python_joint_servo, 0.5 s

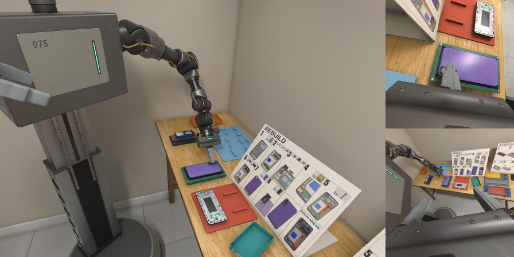R joints 81 60 -34 140 -65 30 -69, 368 -168 590, 10 81 -57, 99 -14 -3, 110. L joints -14 68 -38 98 -6 -2 -132, 357 446 49, 54 -35 -76, -54 -84 0, 0. Torso joints 916. Base. Camera 805 -266 719, -54 67 -51, 77 64 2
right.servo_j([1.418, 1.041, -0.586, 2.439, -1.128, 0.524, -1.197])
right.gripper.move(0.110)
left.servo_j([-0.246, 1.183, -0.660, 1.704, -0.112, -0.039, -2.300])
left.gripper.move(0.000)
torso.move(0.916)
base.move(0.000, 0.000, 0.000)

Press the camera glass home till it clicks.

left.servo_j([-0.267, 1.250, -0.625, 1.735, -0.101, 0.032, -2.205])
left.gripper.move(0.030)
